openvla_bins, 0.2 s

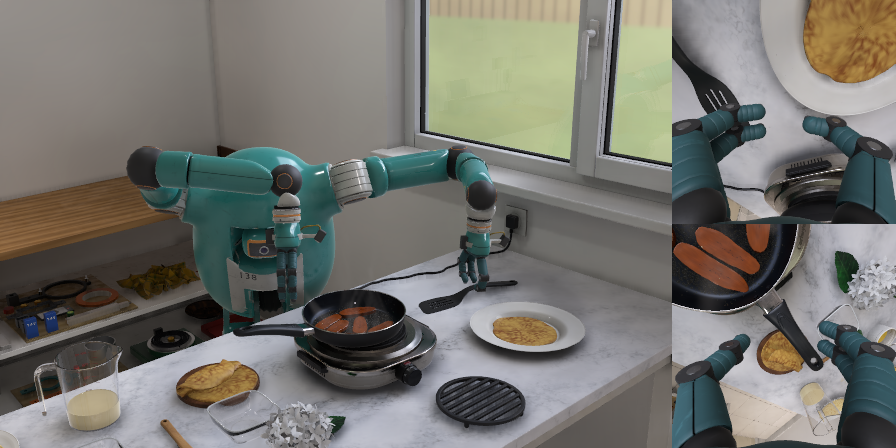R -100 142 1692, 3 100 7, -1 7 -100, 76, tips 0 -47 146, 12 46 147, -12 46 147. L 339 155 1952, -3 95 30, 20 30 -93, 36, tips 0 27 130, 12 -26 130, -12 -26 131. Base. Camera 1662, -3 -95 -32

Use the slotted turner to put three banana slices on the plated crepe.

128 128 128 128 128 128 154 128 128 128 128 128 128 128 128 128 128 128 128 128 128 128 73 128 128 128 128 128 128 128 128 128 128 128 140
